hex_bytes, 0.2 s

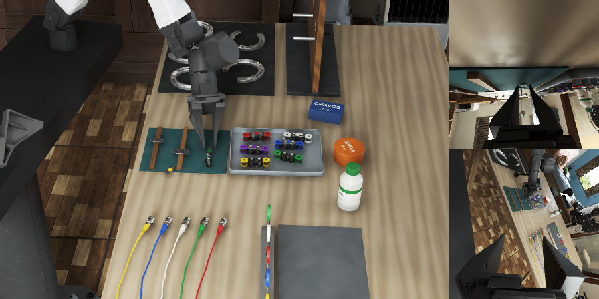R -362 809 1118, 78 52 35, 63 -61 -49, 75. L -34 988 1307, 12 65 -75, 99 -1 15, 21. Camera 1004, 0 61 79, 100 0 0

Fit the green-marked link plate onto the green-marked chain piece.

800800800800800800000800800800800800800BF9
